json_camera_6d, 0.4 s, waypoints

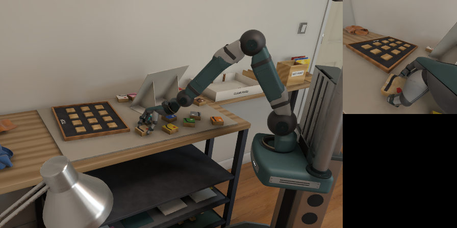R -122 64 1484, -49 87 4, -63 -39 67, 33, tips 15 13 124, 16 78 125, 6 43 67. Base. Camera 708, 8 -91 -41
{"arm": {"position": [-0.122, 0.064, 1.484], "rotation": [-0.601, -0.300, -0.741, -0.633, -0.388, 0.670], "gripper": 0.033, "thumb": [0.015, 0.013, 0.124], "index": [0.016, 0.078, 0.125], "middle": [0.006, 0.043, 0.067]}, "base": [0.000, 0.000, 0.000]}

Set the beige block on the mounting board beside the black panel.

{"arm": {"position": [-0.121, 0.049, 1.478], "rotation": [-0.605, -0.299, -0.738, -0.634, -0.381, 0.673], "gripper": 0.018, "thumb": [0.016, 0.025, 0.123], "index": [0.016, 0.067, 0.124], "middle": [0.006, 0.043, 0.064]}, "base": [0.000, 0.000, 0.000]}
